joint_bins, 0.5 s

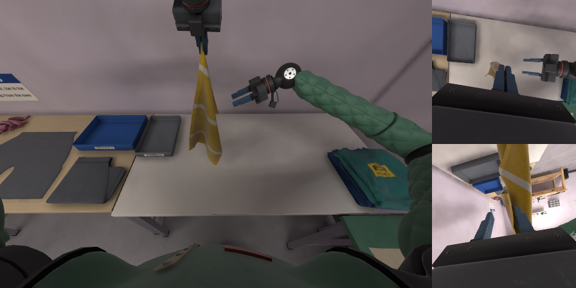R joints 62 54 -59 119 115 -52 140, 675 -81 393, -1 89 -46, -100 -1 0, 46. L joints 123 37 -96 122 93 -83 79, 653 37 581, 45 -4 -89, -11 -99 -1, 2. Torso joints 771. Base. Head 0 49. Camera 142 -2 727, 65 0 -76, 0 -100 0

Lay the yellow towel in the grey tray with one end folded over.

131 127 125 129 127 130 131 107 131 124 125 127 127 122 148 0 129 128 128 128 128 128
